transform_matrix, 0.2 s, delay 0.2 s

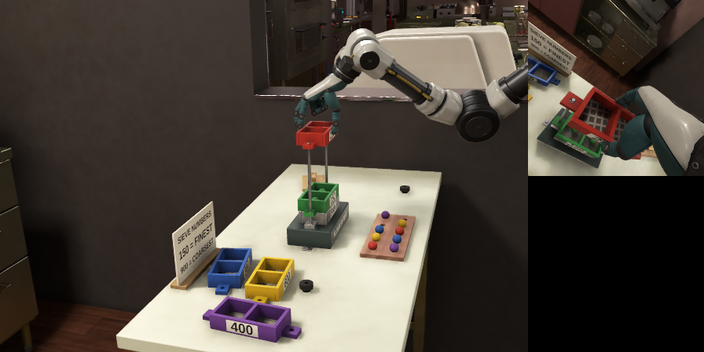R 561 -437 1033, 1 1 -100, 89 -45 0, 67, tips 14 10 125, 24 93 128, 7 92 125, -10 43 56, -22 42 51. Base. Camera 880 961 1375, -12 -94 -31, -99 14 -5
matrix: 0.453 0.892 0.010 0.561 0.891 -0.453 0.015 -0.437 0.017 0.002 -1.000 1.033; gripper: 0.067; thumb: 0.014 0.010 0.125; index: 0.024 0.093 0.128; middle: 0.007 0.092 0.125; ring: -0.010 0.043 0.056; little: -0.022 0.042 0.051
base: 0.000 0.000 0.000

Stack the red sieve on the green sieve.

matrix: 0.452 0.892 0.010 0.561 0.892 -0.452 0.014 -0.437 0.017 0.002 -1.000 1.025; gripper: 0.052; thumb: 0.015 0.040 0.119; index: 0.023 0.087 0.128; middle: 0.007 0.069 0.122; ring: -0.011 0.043 0.056; little: -0.022 0.042 0.050
